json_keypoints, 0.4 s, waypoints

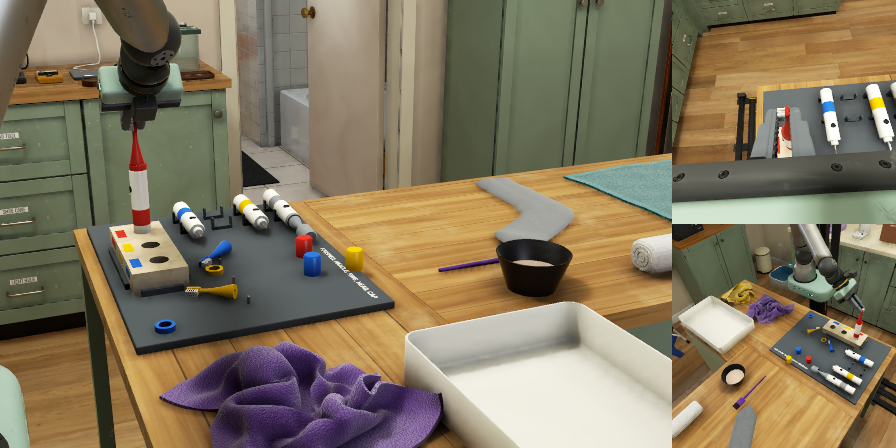R 348 526 228, -2 75 -66, 100 1 -2, 11. Base. Camera 142 -773 524, 36 87 -34, 92 -38 0
{"arm": {"points": [351.0, 435.2, 307.2, 332.7, 525.5, 228.8, 364.2, 525.8, 228.1]}, "base": [0.0, 0.0, 0.000]}

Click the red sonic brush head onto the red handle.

{"arm": {"points": [351.5, 435.4, 305.0, 338.8, 525.6, 226.1, 358.7, 525.8, 225.7]}, "base": [0.0, 0.1, 0.000]}
